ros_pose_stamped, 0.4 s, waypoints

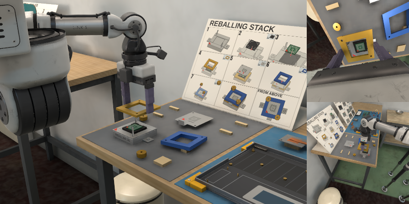R 544 328 86, 0 0 -100, 33 -94 0, 89. Base. Camera 189 -650 471, 36 87 -34, 92 -40 -5
pose: {position: {x: 0.5436, y: 0.3278, z: 0.0859}, orientation: {x: 0.986, y: 0.168, z: 0.001, w: 0.002}}
gripper: {position: 0.0891}
base: {forward: 0.0000, left: 0.0000, turn_left: 0.000}

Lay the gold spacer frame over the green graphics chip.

pose: {position: {x: 0.5236, y: 0.3155, z: 0.0688}, orientation: {x: 0.986, y: 0.168, z: -0.003, w: 0.007}}
gripper: {position: 0.0791}
base: {forward: -0.0001, left: 0.0002, turn_left: 0.000}
